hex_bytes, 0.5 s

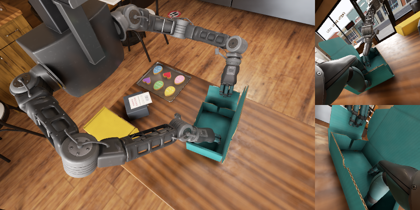R 103 823 340, 1 100 0, 99 -1 13, 96, tips 15 -12 123, 21 104 125, 4 106 125, -13 107 121. L 216 732 541, -7 97 -22, 32 23 92, 0, tips 15 -41 123, 21 -52 124, 4 -54 125, -12 -56 122. Base. Camera 839, -12 82 56, 99 14 0

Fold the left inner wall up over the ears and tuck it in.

8008008008008008000008008008008008008008017FE80C80080080083A6057D83A48147F3FFF8008008007FD7F780E800800800800800800800800800
